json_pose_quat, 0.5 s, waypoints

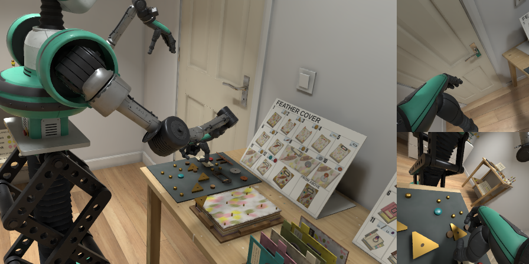R 468 -123 33, -1 1 -100, -61 79 2, 23, tips 17 20 106, 16 74 108, 6 43 74, -10 40 66, -22 39 60. L 537 260 382, 0 0 -100, -100 0 0, 96, tips 15 12 123, 21 -106 124, 4 -106 125, -13 -107 122, -28 -104 102. Base. Camera -260 -1100 651, 56 74 -38, 81 -58 7
{"right": {"position": [0.468, -0.123, 0.033], "rotation": [0.004, 0.324, -0.946, -0.007], "gripper": 0.023, "thumb": [0.017, 0.020, 0.106], "index": [0.016, 0.074, 0.108], "middle": [0.006, 0.043, 0.074], "ring": [-0.010, 0.040, 0.066], "little": [-0.022, 0.039, 0.060]}, "left": {"position": [0.537, 0.260, 0.382], "rotation": [0.001, 0.707, -0.707, -0.001], "gripper": 0.096, "thumb": [0.015, 0.012, 0.123], "index": [0.021, -0.106, 0.124], "middle": [0.004, -0.106, 0.125], "ring": [-0.013, -0.107, 0.122], "little": [-0.028, -0.104, 0.102]}, "base": [0.000, 0.000, 0.000]}

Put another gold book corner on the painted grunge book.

{"right": {"position": [0.472, -0.120, 0.021], "rotation": [-0.001, 0.323, -0.946, -0.008], "index": [0.017, 0.074, 0.108], "middle": [0.006, 0.043, 0.073], "little": [-0.021, 0.039, 0.060]}, "left": {"position": [0.537, 0.259, 0.382]}, "base": [0.000, 0.000, 0.001]}
